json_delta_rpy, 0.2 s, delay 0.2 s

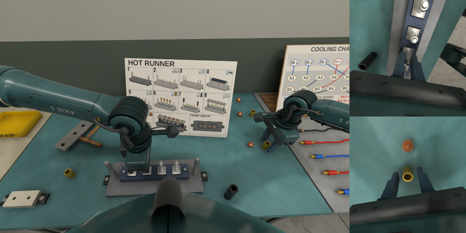R 423 -371 26, 0 0 -100, 100 1 0, 40. L 314 77 96, 0 0 -100, -100 -2 0, 13. Base. Camera 110 -3 507, 70 -2 -71, -3 -100 0

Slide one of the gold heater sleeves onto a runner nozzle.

{"right": {"position": {"x": -0.1, "y": 0.2, "z": -0.4}, "grip": 0.00}, "left": {"grip": 0.00}}
